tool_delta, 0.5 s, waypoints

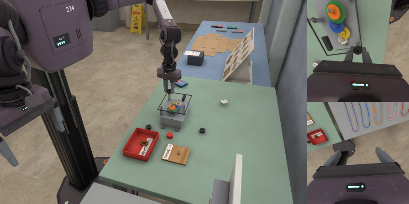R -280 351 358, 0 100 0, -53 0 -85, 110. L 52 601 951, 0 100 0, -83 0 55, 25. Base. Camera 711, -3 58 82, 100 5 0

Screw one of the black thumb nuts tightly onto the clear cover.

R500500500500500500500 L500500501500500502515 B500500500
